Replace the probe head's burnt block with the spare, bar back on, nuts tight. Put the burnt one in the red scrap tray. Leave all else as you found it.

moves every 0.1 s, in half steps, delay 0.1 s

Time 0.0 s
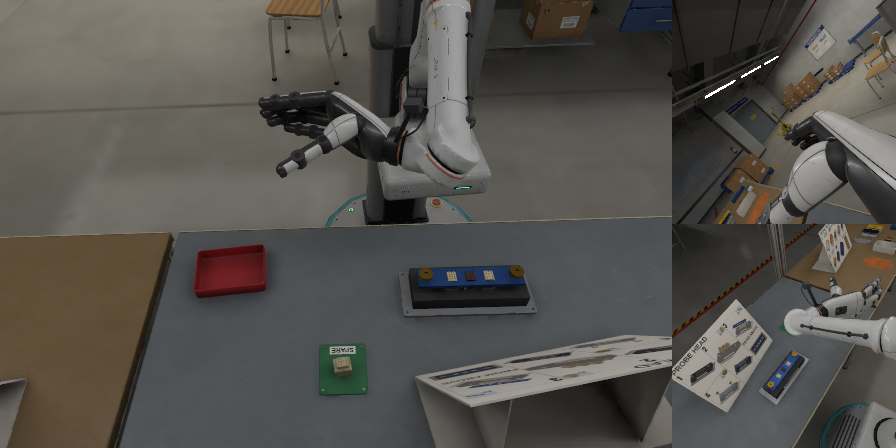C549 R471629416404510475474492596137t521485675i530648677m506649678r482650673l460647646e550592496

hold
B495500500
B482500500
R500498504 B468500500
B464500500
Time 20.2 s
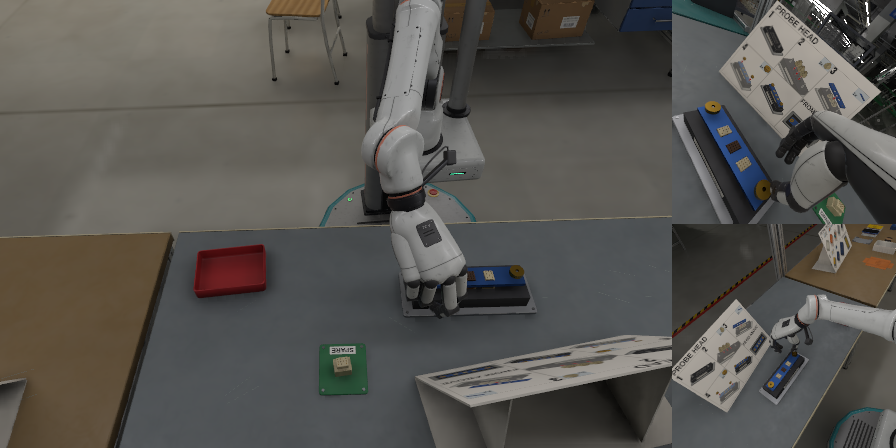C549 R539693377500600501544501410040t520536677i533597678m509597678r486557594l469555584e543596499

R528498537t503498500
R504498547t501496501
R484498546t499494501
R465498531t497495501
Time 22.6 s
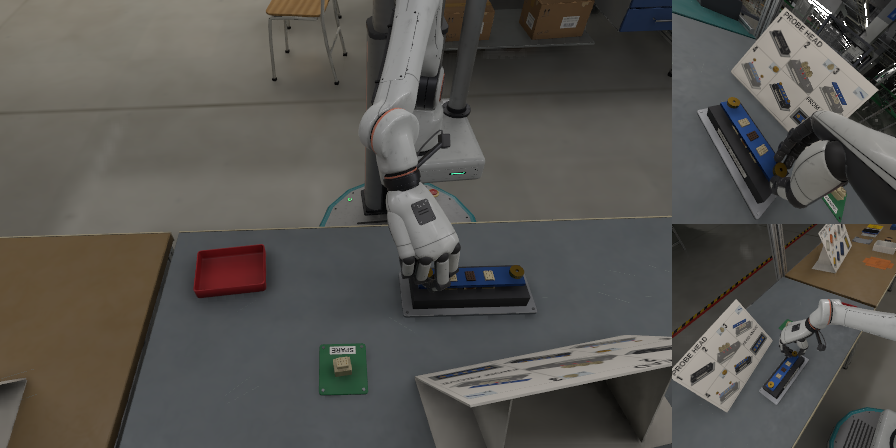C549 R538693389500600500544500410023t522542677i533586678m509586678r486557594l469555584e544593509

Ri500496500
Ri500496500
Rt500504500i500500499
Rt500507499i499499499m500497499r500500496l501501497
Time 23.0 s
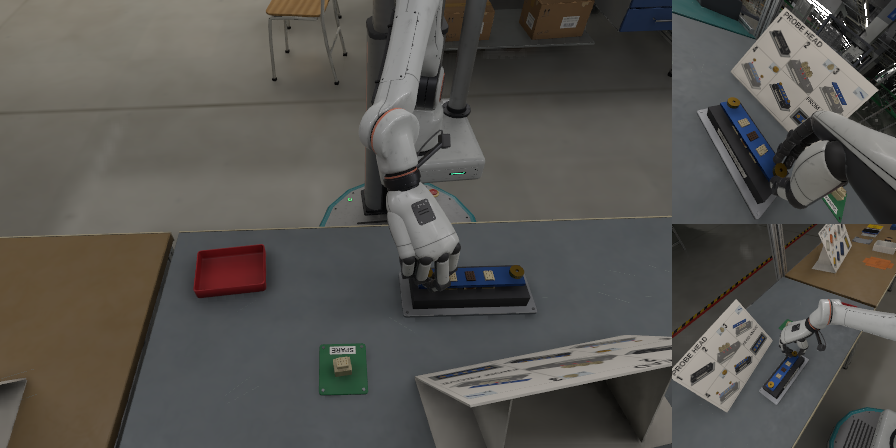C549 R538693389500600500544500410021t522542677i534583678m509586678r486557594l469555584e544593509

Rt500504499i500500499m500498499l501501496
R498496501t500504499i500498500m500497499r500500496
R498492501t500504499r500500496l501501497
R499486503t500505499r500500496l501501497
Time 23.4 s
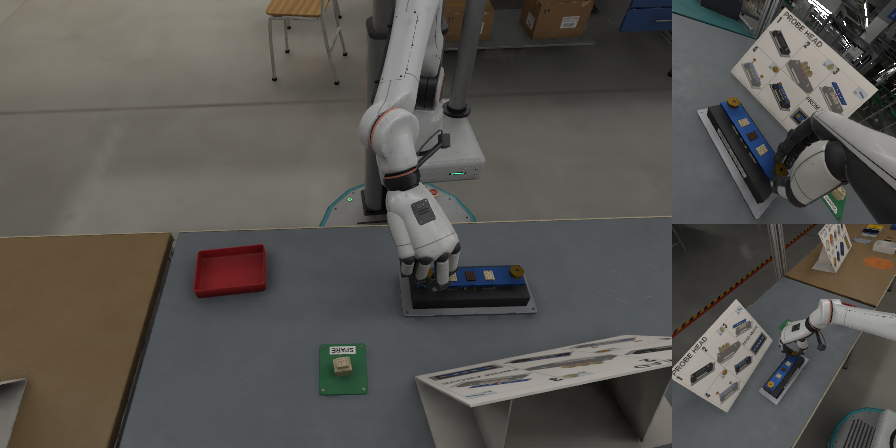C549 R538693389500600500544500410020t522544676i534584677m509586678r486557590l470556581e544593509

R499480503t500506499i499497499m500495499r500501496l501501497
R500476504r500501496l500501497
R504476518i499496499r499501496l500501497
R507478538t500507498i500497499r499501497l500501497
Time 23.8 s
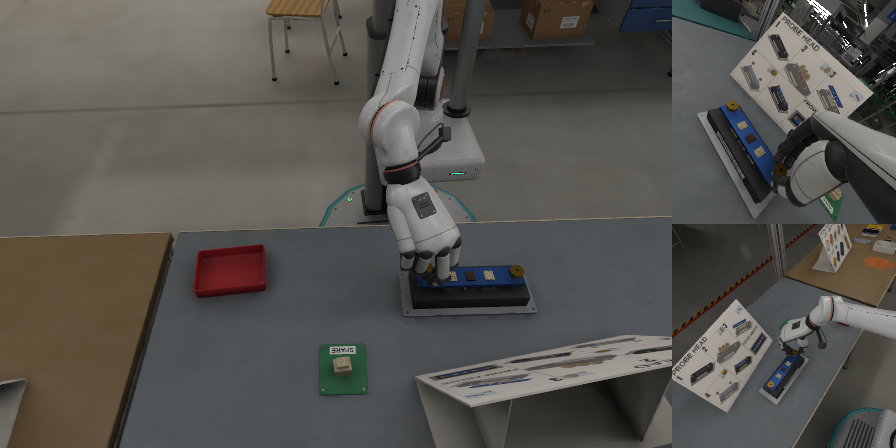C549 R538688389500600500544500410019t521544677i533583678m509585678r486558584l470558576e545592511

R511484559
R515492573r500502498l500501498
R516500579t501508498i499497499m499495498r500502498
R515510578t501509497m499494497
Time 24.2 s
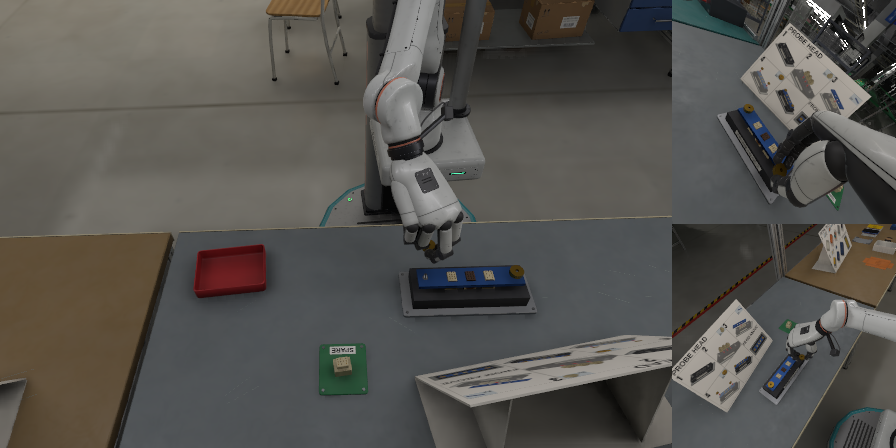C549 R541686403500600499544499410018t521544676i534583677m509585678r486560581l469559573e548590523

R512532565t501510497i499496499r499501499
R510554550
R506570532t500509498
R503572520
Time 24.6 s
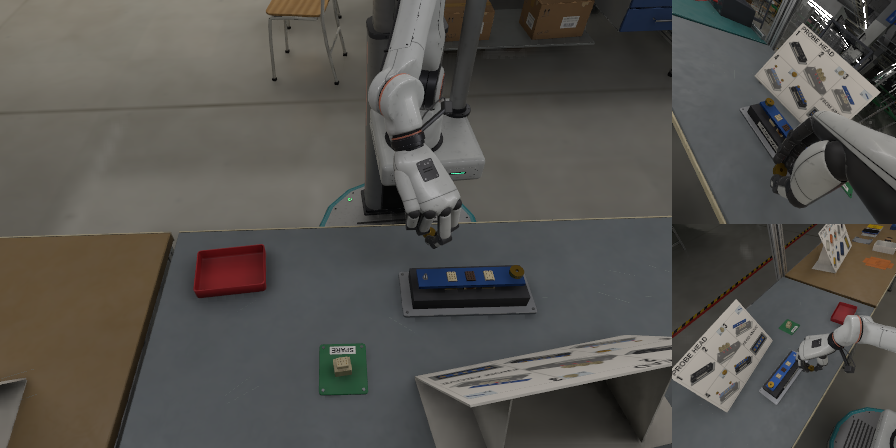C549 R543695416500600499544500410018t522545676i533583678m508584678r485560580l469559572e551590534

R501562509
R500544504
R499530503
R499520503500500500500
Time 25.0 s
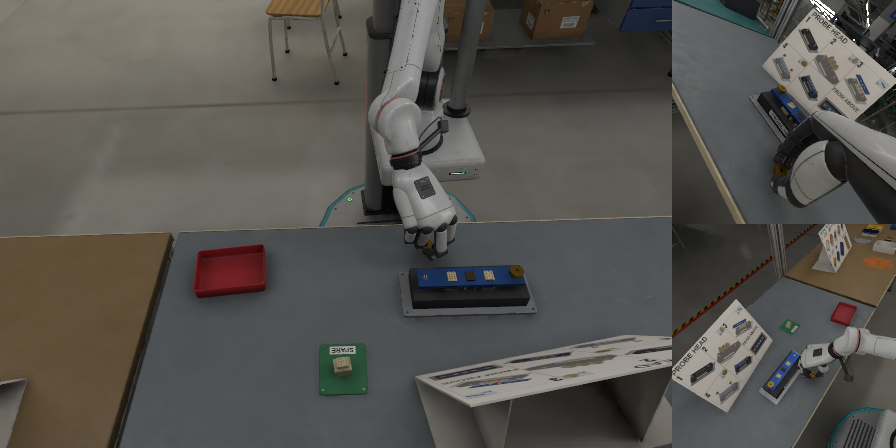C549 R544706417500600500544500410018t521544676i533582678m508584678r485560580l469559572e550590530

hold
R500502500
hold
hold
hold
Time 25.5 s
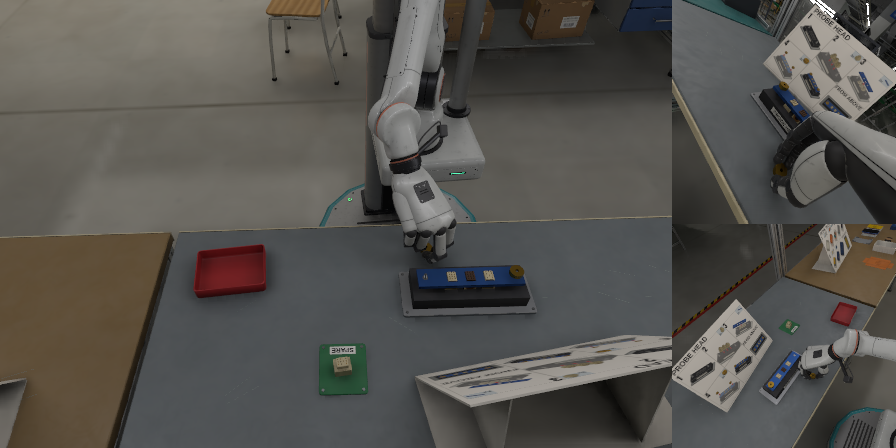C549 R544709417500600501544501410018t521544676i533582678m508584678r485560580l469559572e549590528

R500502500
R500508500
hold
R498498501
hold
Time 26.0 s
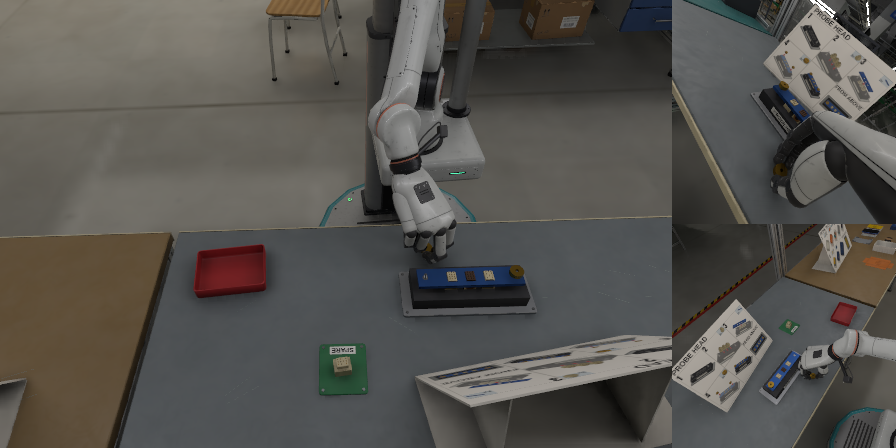C549 R544709417500600501544501410018t521544676i533582677m508584677r485560580l469559572e549590527

hold
R501500502
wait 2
Rt500505499i500499500m500498499
R500498500t501500500i500499500m500499500
Rt500499500i500501500m500501500
Rt500498500i500502500m500502500
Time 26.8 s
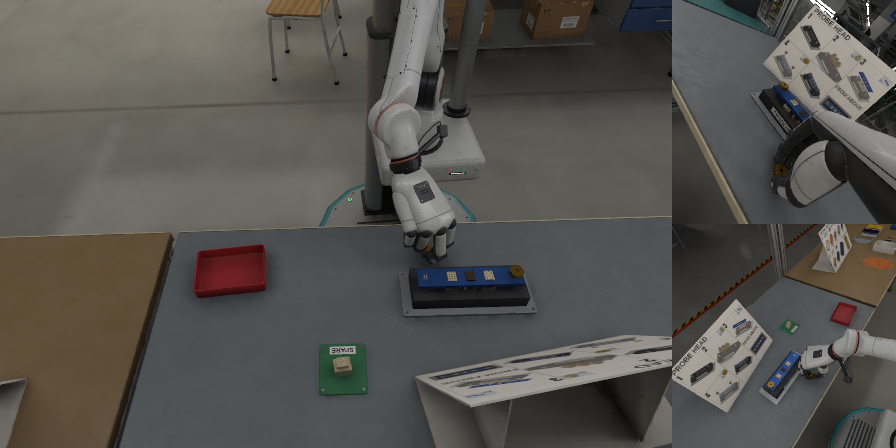C549 R544709417500600500544500410020t522543677i533583678m509585678r485560580l469559572e549590528

R499498503t500498500i500503500m500502500
Rt500498500i500503500m500503500
R500492500t500493500i500511500m500510500r500499502l501498503
R500484500t500494500i500511500r500497509l501496505
R500476500t500497500l501498507
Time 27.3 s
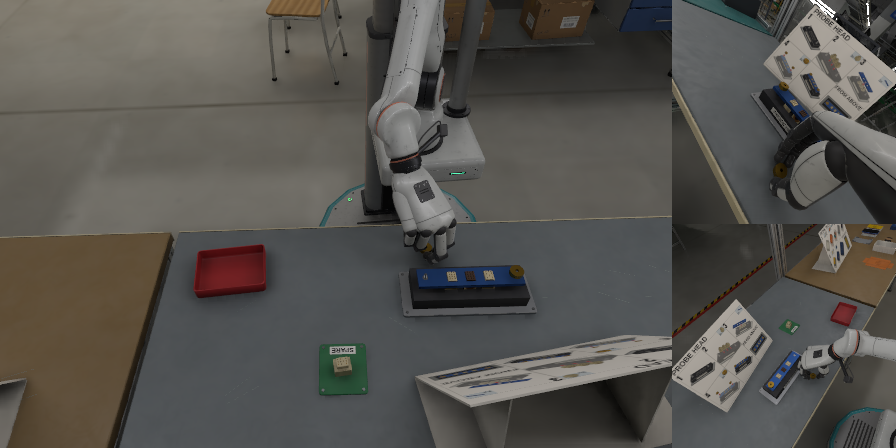C549 R544709417500600500544500410029t521539677i533589678m509590678r485560581l469559573e550590528

R498470501r500499504l500499504
R500458500r500500503l500500502
R503444498r500500503l500500502
R513428490l501500502
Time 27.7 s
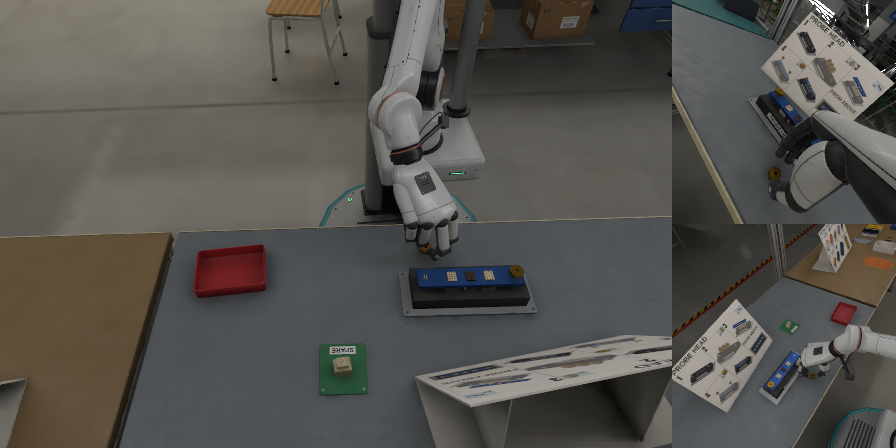C549 R544702417500600500544500410040t521536677i533596678m509596678r486557589l469556580e551590532

R526424481r500500503l501500502
R549440465l501500502
R566466452r500500502l501500503
R575488446
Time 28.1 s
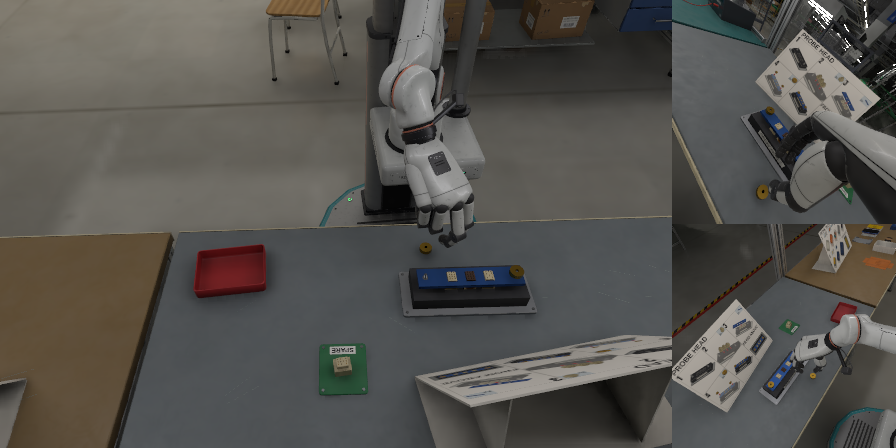C549 R548688414500600500544500410040t521536677i533596678m509596678r486557592l469556582e551590536

R580496443
R580500443
R580502443
R575502446
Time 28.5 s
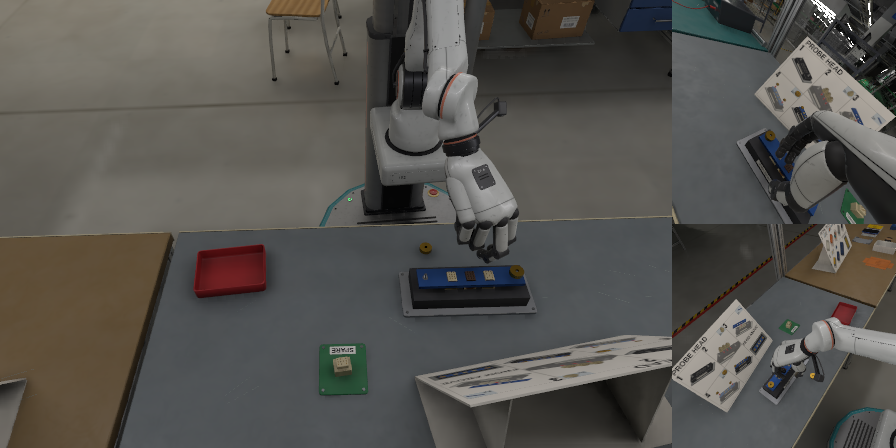C549 R567686400499600501544502410039t521536677i533596678m509596678r486557594l470556584e550590525

R566504452
R550508464
R531512478
R514506492
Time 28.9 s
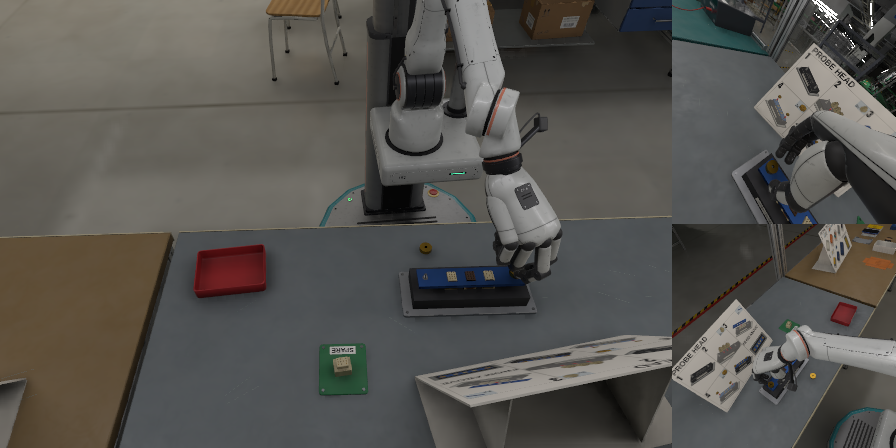C549 R581687390499600501544502410039t521536677i533597678m509597678r486558594l470556584e552591515

R502502499
hold
hold
hold
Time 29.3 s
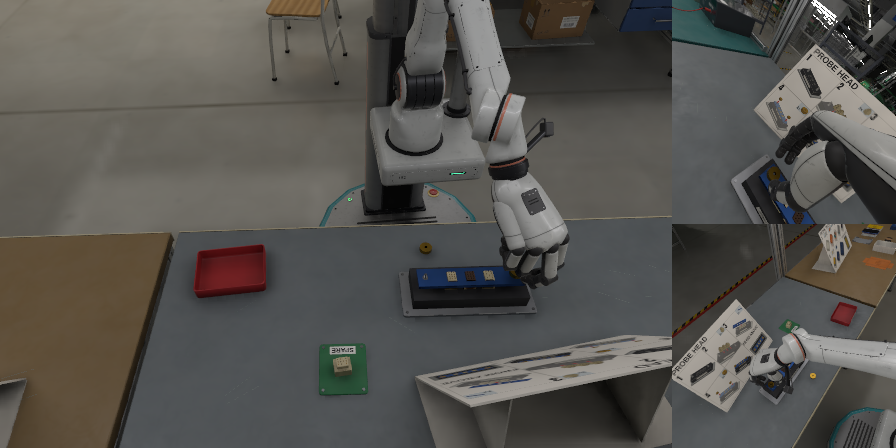C549 R583688388500600500544500410039t521536677i533597678m509597678r486558594l470556584e552591513

hold
hold
R499510503
R500520504
R501522502
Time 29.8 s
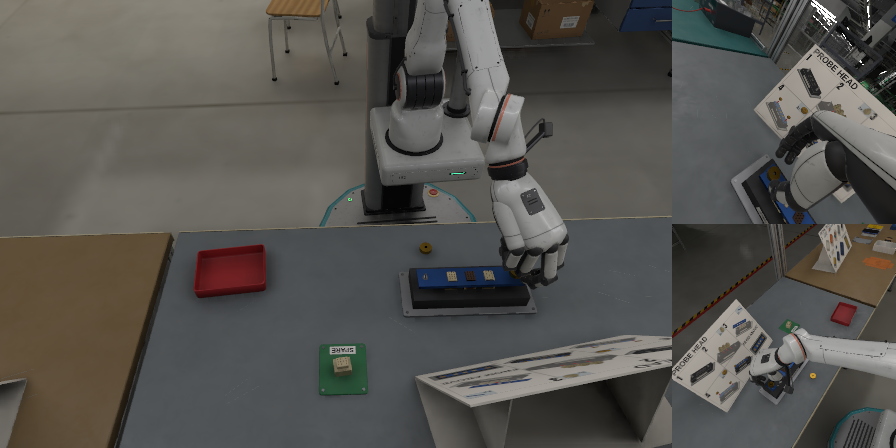C549 R583689389500600500544500410039t521536677i533597678m509597678r486558594l470556584e552591513

R502518499
R503510493
R505504490
hold
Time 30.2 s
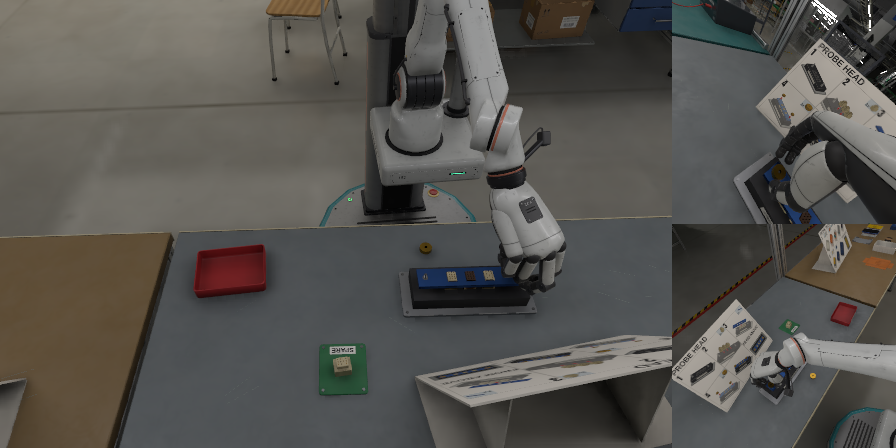C549 R584693388500600500544500410039t521536677i533597678m509597678r486558594l470556584e553592511

hold
R500496500
hold
hold
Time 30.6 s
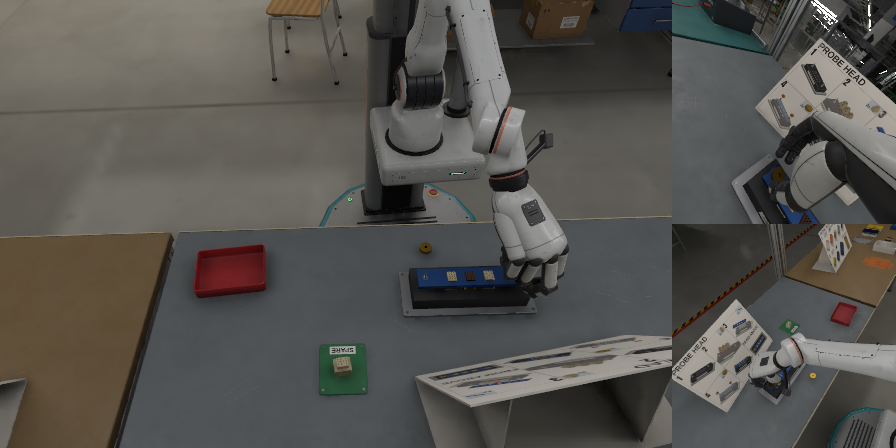C549 R584693387500600500544500410041t521535677i533597678m509597678r486558594l470556584e553592510

hold
R488498484
R482498467t501502500
R493498455
R515498455t499508499
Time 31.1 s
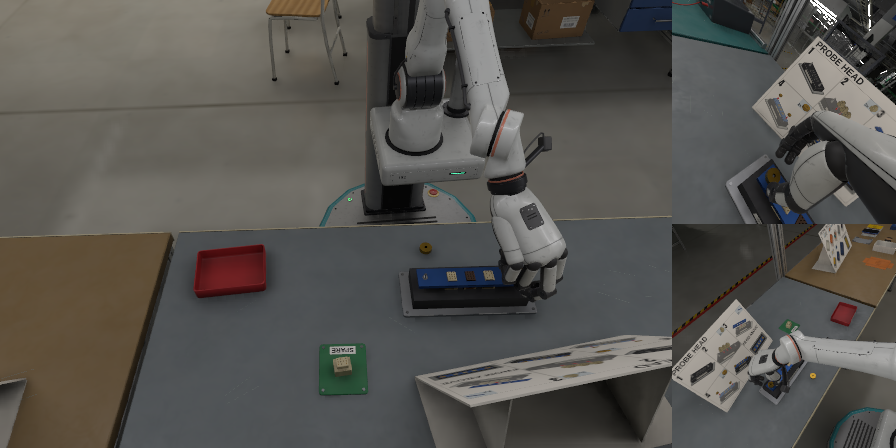C549 R582693384500600500544500410045t522530677i533597678m509597678r486558594l470556584e553593507

R533500470t502511498
R544500491t505510498
R540500515t506505499
R528500537t504500500
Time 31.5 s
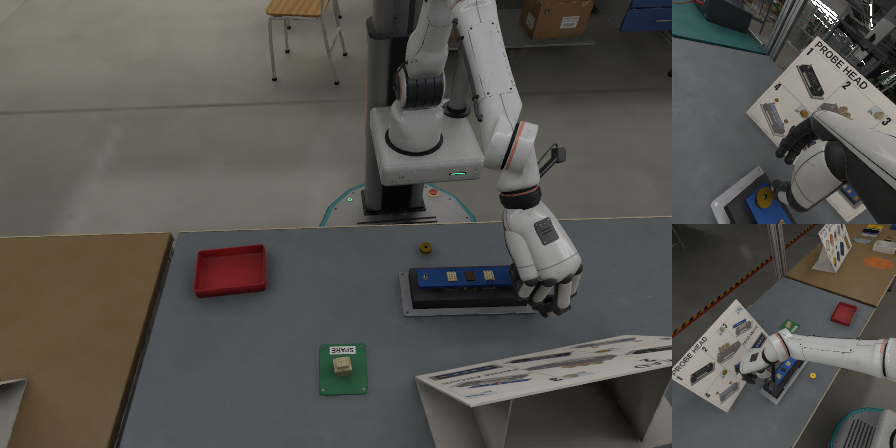C549 R586693377500600501545501410037t518538676i533597678m509597678r486558594l470556584e555595501

R505498546t500497501
R483498544t499495501
R465498531t498494501
R454500512t496493501
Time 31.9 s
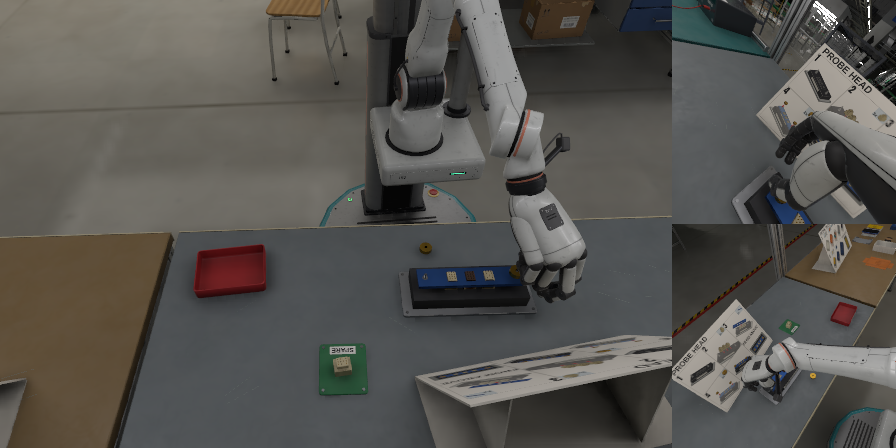C549 R590693385500600500544500410034t525542675i533597678m509597678r486558594l470556584e554593508

R457500487t495493501
R470500467t494497501
R493500455t495501500
R514500454t496505500
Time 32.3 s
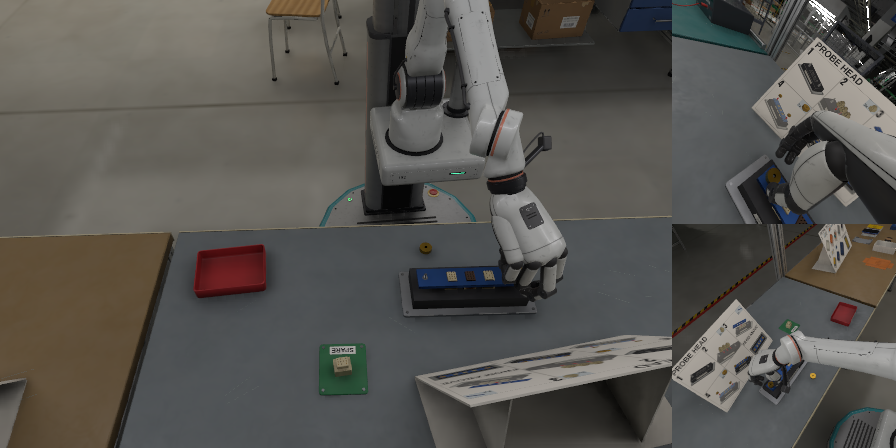C549 R582693384500600500544500410046t522530677i533597678m509597678r486558594l470556584e553593507

R532498468t500508499
R542498488t504509499
R539498513t507507499
R529500536t508503500
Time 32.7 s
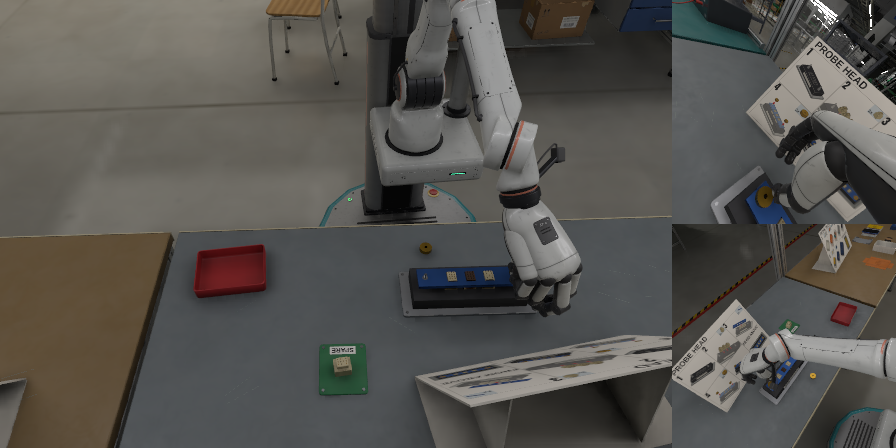C549 R587693376500600500544500410039t514536676i533597678m509597678r486558594l470556584e555595501

R506498548t507499501
R485500547t504495501
R465500534t502490502
R454500512t498491501
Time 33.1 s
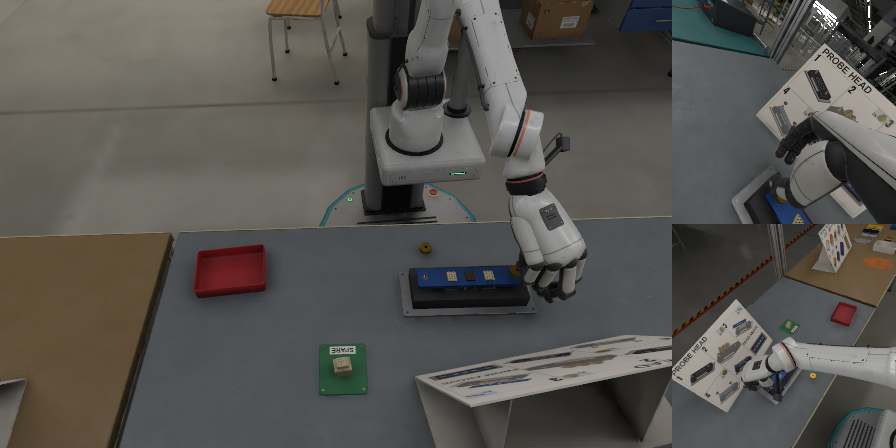C549 R590693385500600500544500410032t525544675i533597678m509597678r486558594l470556584e554593508

R458500486t496493501
R470498467t495497500
R493498455t495501500
R514500454t496505499
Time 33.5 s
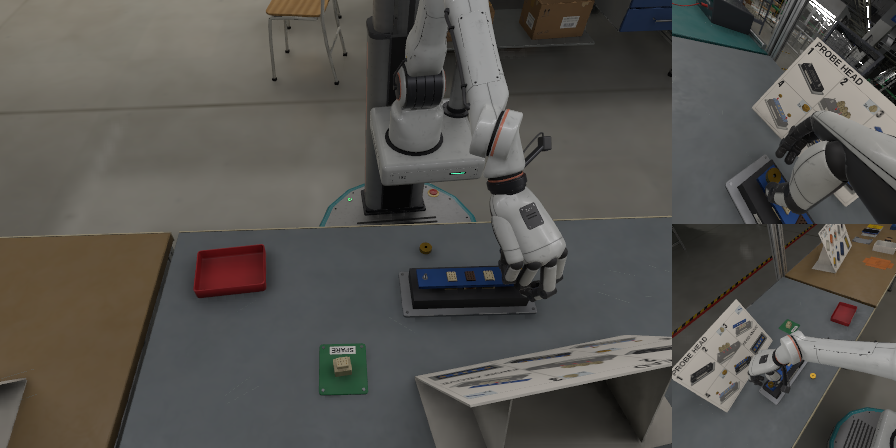C549 R582693384500600500544500410046t524529677i533597678m509597678r486558594l470556584e553593507

R534500467t499509499
R544498487t503511499
R540496515t507509500
R531498538t510506500
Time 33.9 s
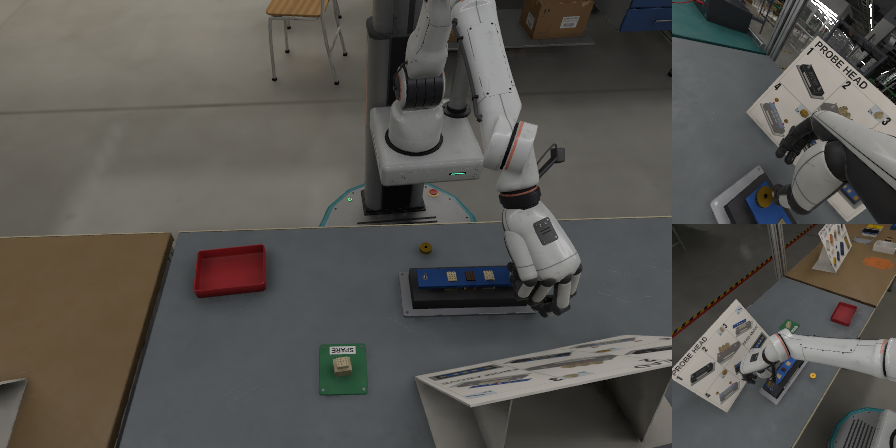C549 R587693376500600500545501410041t512534676i533597678m509597678r486558594l470556584e555595501

R508498547t509499501
R485500547t506496501
R465500534t503492502
R455500511t499493501
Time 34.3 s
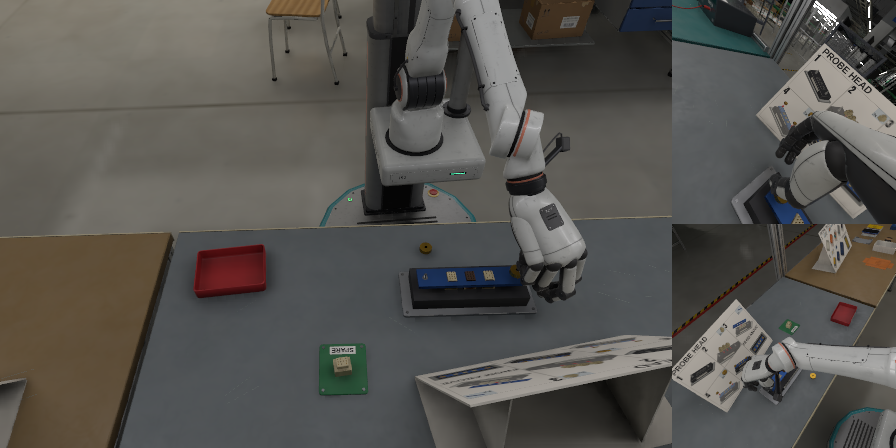C549 R590693385500600500544500410033t525543676i533597678m509597678r486558594l470556584e554593508

R460500485t496494500
R470498467t493496500
R490498454t493500500
R513498452t494506499
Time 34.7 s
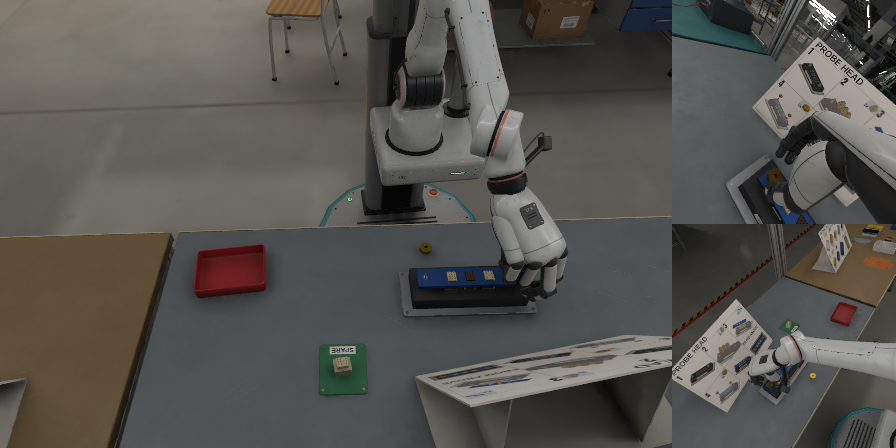C549 R582693384500600500544500410046t525529677i533597678m509597678r486558594l470556584e553593507

R534498467t498510499
R545498489t502511499
R542498514t506508499
R529500536t508503500
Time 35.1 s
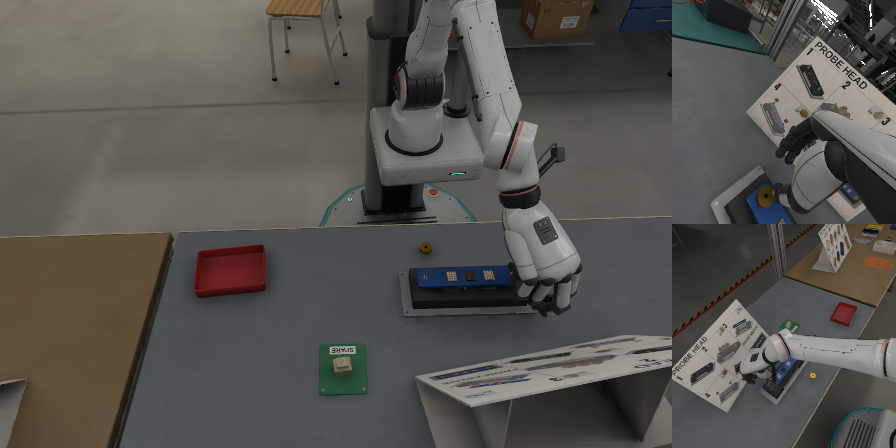C549 R587693377500600500544500410038t514537676i533597678m509597678r486558594l470556584e555595501

R505498546t506499500
R484500546t504496501
R464500532t501492502
R455500511t498491502
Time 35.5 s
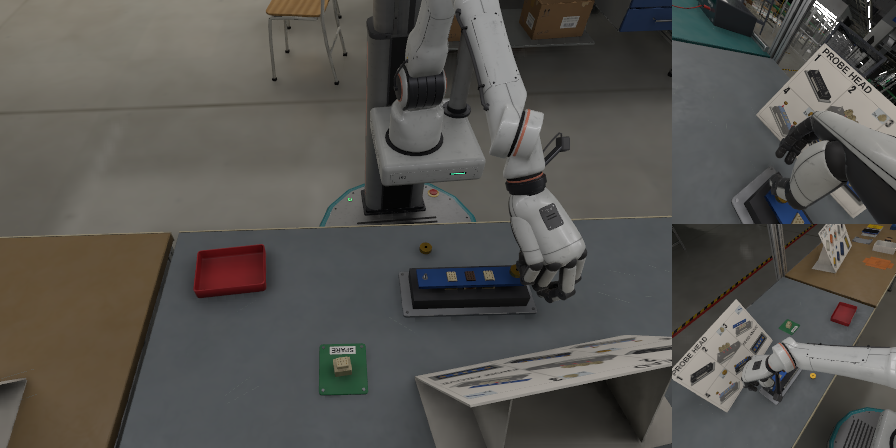C549 R590693385500600500544500410032t525544675i533597678m509597678r486558594l470556584e554593508

R458500486t495492501
R469498465t494495500
R491498456t494500500
R513498452t495505499
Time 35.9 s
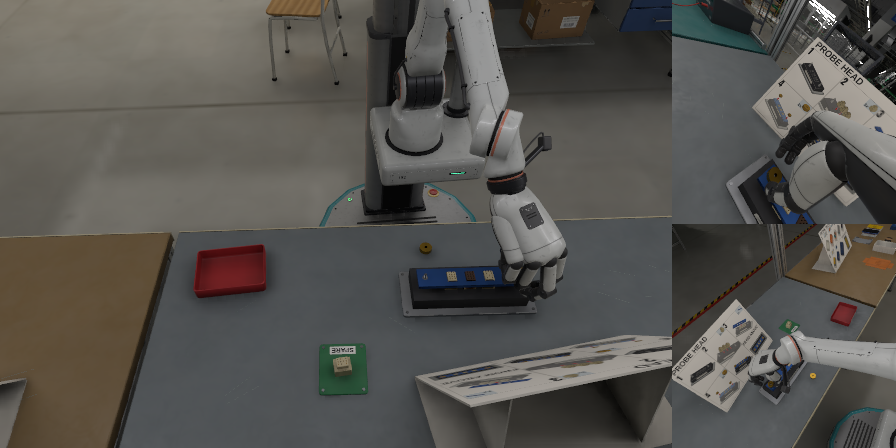C549 R583693385500600500544500410045t525531677i533597678m509597678r486558594l470556584e553593507

R533498465t498509499
R544498487t503511499
R542498514t507509500
R529500536t508504500
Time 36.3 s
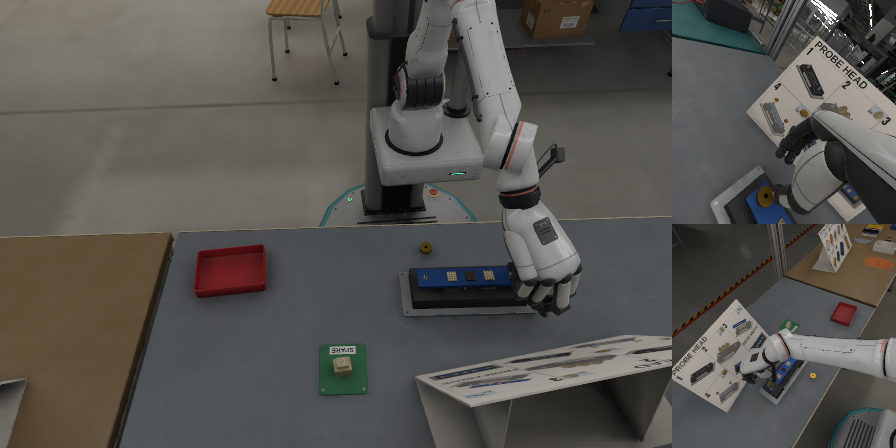C549 R587693377500600501544501410040t514536676i533597678m509597678r486558594l470556584e555595501

R505500546t507499501
R485500547t505495501
R465500534t502491502
R457498515t499493501
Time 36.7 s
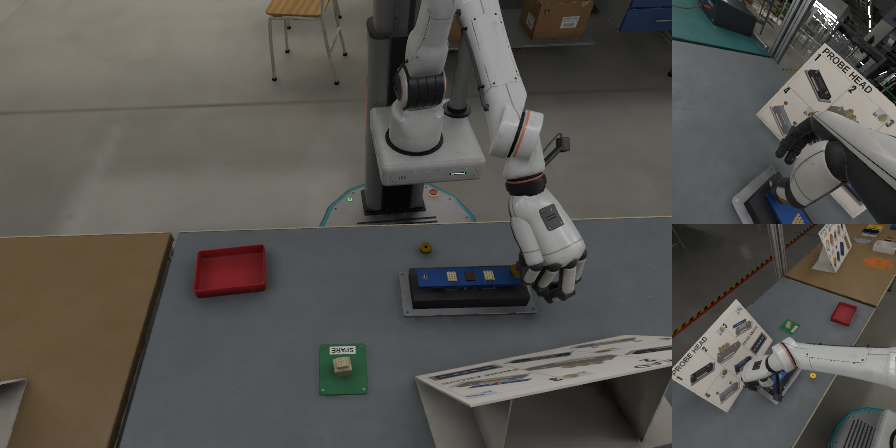C549 R591693384500600500544500410032t524544676i533597678m509597678r486558594l470556584e554593508

R472498504t497495500
R487498499t497498500
R497498499t498500500
Rt498502500
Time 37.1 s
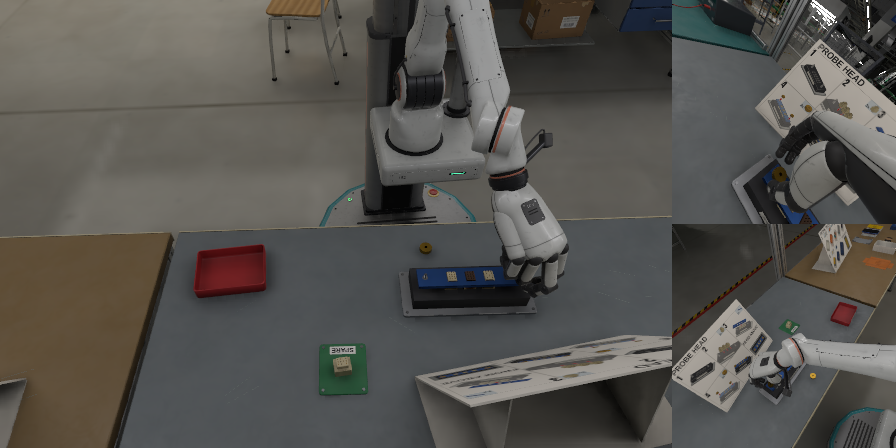C549 R584693387500600500544500410041t523534677i533597678m509597678r486558594l470556584e553592510

hold
hold
hold
hold
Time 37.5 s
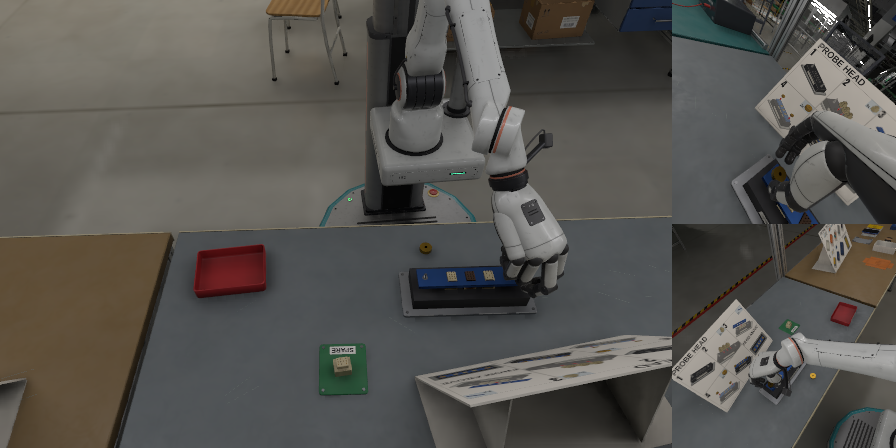C549 R584693387500600500544500410040t521535677i533597678m509597678r486558594l470556584e553592510

R489498483
R482498467
R494500457
R515498455t501506499
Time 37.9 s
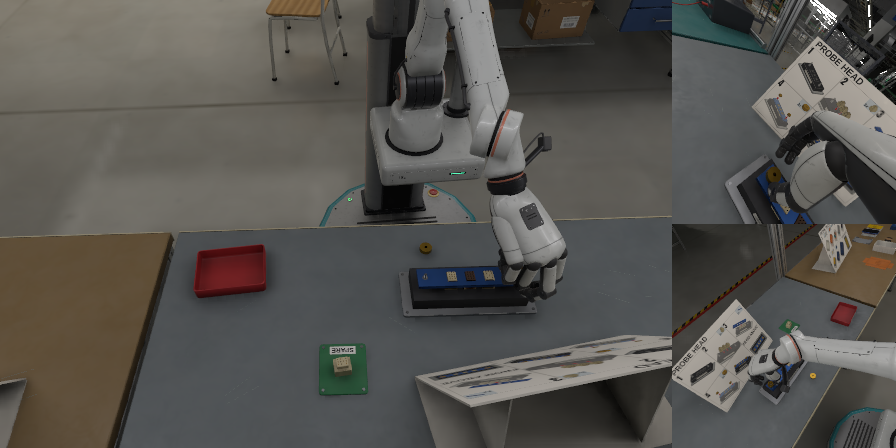C549 R582693383500600500544500410044t520532677i533597678m509597678r486558594l470556584e553593507

R536500471t503506499
R544500491t504504499
R538498516t504501500
R524498535t502499500
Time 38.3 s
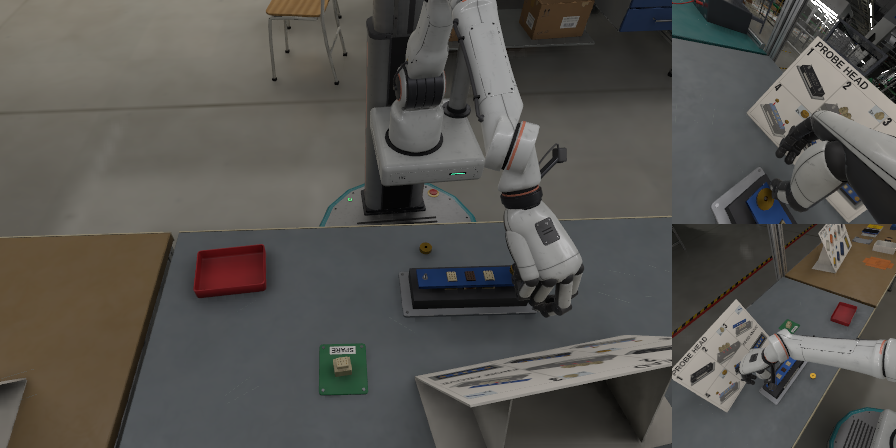C549 R588693377500600501544501410037t521539676i533597678m509597678r486558594l470556584e555595500

R502498546t500498500
R484498546t499496501
R465498531t498496501
R458500516t497496501
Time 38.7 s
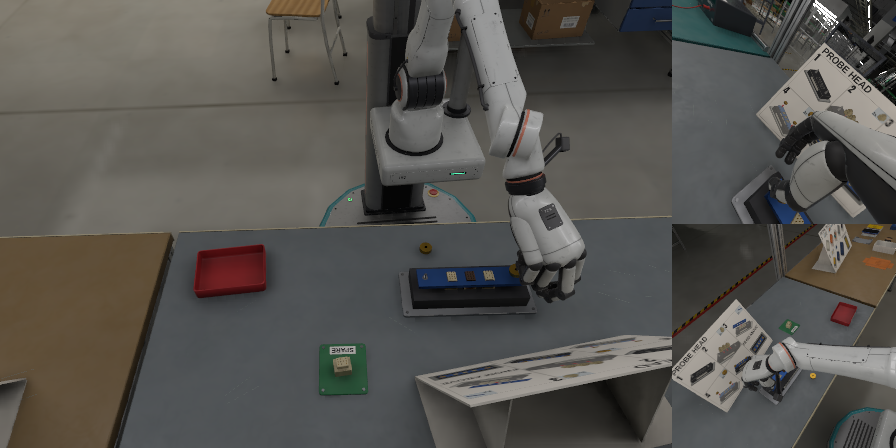C549 R590693385500600500544500410037t523538676i533597678m509597678r486558594l470556584e554593508

R467500511
R482498513
R493498511t500501500
Rt501501500
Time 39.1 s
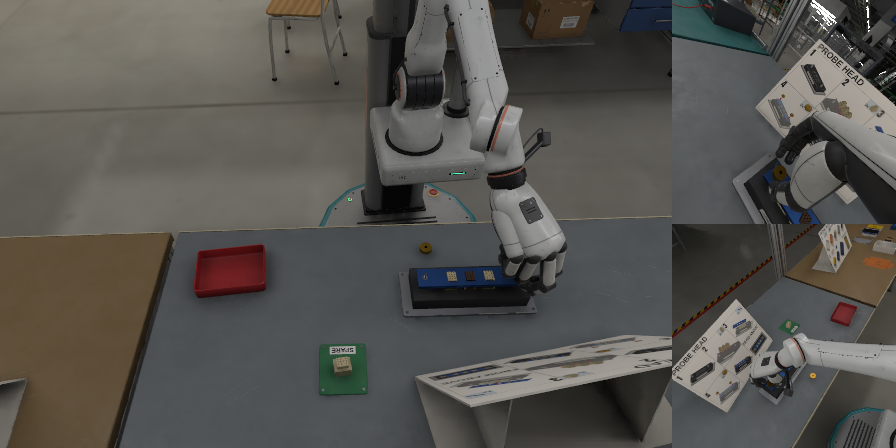C549 R584693388500600500544499410041t521535677i533597678m509597678r486558594l470556584e553592512

hold
hold
Rt500506500i500496500m500495500
hold
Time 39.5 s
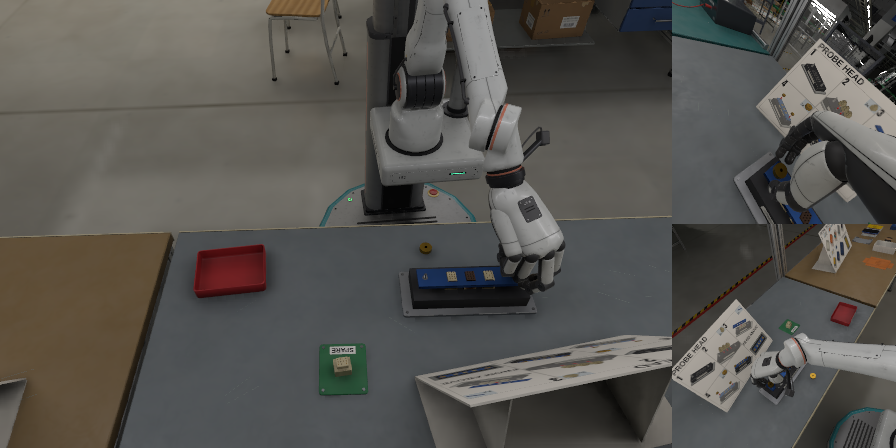C549 R583693389500600500544500410040t521535677i533597678m509597678r486558594l470556584e553592512

Rt500506500i500496500m500495500
Rt500505500i500496500m500495500
Rt500505500i500496500m500495500
Rt500505500i500496500m500495500
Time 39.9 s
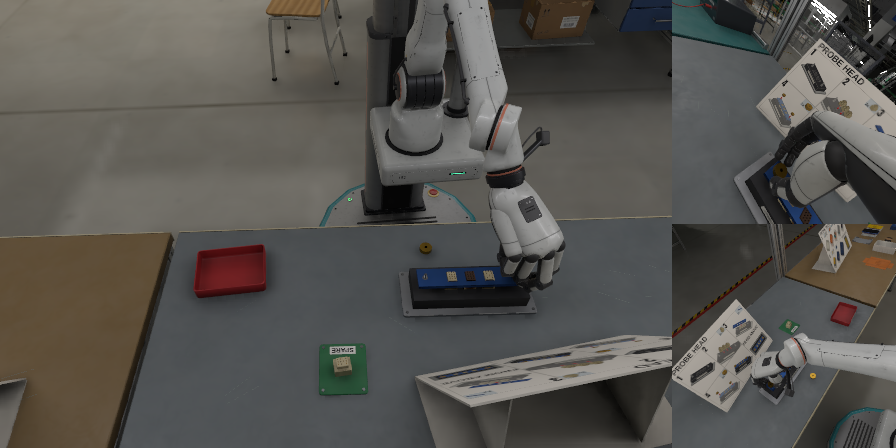C549 R583693389500600500544500410027t521543677i533591678m509590678r486558594l470556584e553592512

Rt500500499i500496500m500495500
Ri500496500m500495500
Ri500496500m500500499
Ri500496500
